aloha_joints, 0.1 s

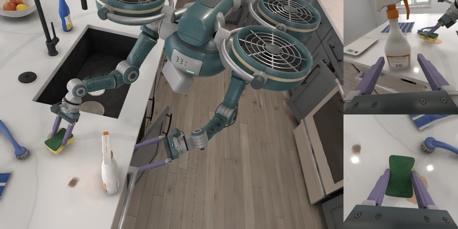R joints 37 5 23 66 2 -67 159, 525 -320 290, 60 -4 -80, -7 -100 -1, 49. L joints 13 6 -11 96 55 -49 133, 458 16 372, 64 -70 -30, -74 -67 0, 80. Torso joints 691. Camera 807 208 1131, -60 -19 -77, -47 87 15
[0.220, 0.105, -0.194, 1.679, 0.963, -0.862, 2.327, 1.00, 0.650, 0.079, 0.405, 1.144, 0.042, -1.166, 2.776, 0.61, 0.691]

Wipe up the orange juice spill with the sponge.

[0.221, 0.105, -0.194, 1.682, 0.961, -0.865, 2.331, 1.00, 0.696, 0.077, 0.428, 1.069, -0.010, -1.123, 2.794, 0.58, 0.691]
